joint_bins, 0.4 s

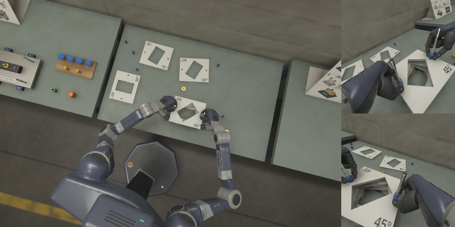R joints 40 61 -81 81 70 -51 23, 569 -66 121, -14 40 -91, 94 33 0, 4, tips 15 33 124, 16 58 125, 6 45 63, -10 43 56, -22 41 51. L joints 47 30 -63 104 32 -71 35, 512 97 123, 0 -42 -91, -100 1 0, 4, tips 15 -32 124, 16 -57 125, 7 -45 63, -10 -42 56, -22 -42 50. Torso joints 604. Base. Camera 360 29 1278, 10 6 -99, 56 -83 0

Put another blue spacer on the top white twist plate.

128 128 128 128 128 128 128 18 124 102 139 123 152 139 128 128 128 128 128 128 128 128 128 128 128 128 128 128 128 128 17 125 154 138 123 102 140 128 128 128 128 128 128 128 128 128 128 128 128 128
